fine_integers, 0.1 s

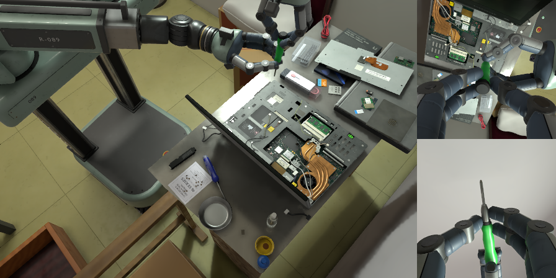R 640 180 299, 99 17 1, -17 99 2, 7, tips 0 -13 146, 12 10 146, -12 13 147. L 646 182 371, 0 0 -100, -99 -14 0, 7, tips 0 11 145, 12 -12 147, -12 -14 147. Camera 864 -259 828, -36 32 -87, 78 62 -10
64041,18008,29882,-1155,15618,1508,672,0,-1259,14550,1152,968,14635,-1151,1279,14712,64642,18207,37133,-23640,20609,-5,726,0,1104,14541,1151,-1229,14664,-1152,-1436,14661

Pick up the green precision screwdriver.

64066,17979,29885,-1153,15614,1511,1096,0,-1561,14555,1152,1278,14644,-1152,1583,14717,64643,18207,37152,-23640,20611,-4,0,0,-12,14072,1152,-331,14265,-1152,-477,14305
